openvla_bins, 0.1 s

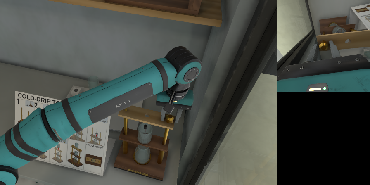R 108 87 749, -5 72 69, -99 -14 8, 37. Camera 1691, 5 -72 -69

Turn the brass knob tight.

128 128 128 131 98 99 87
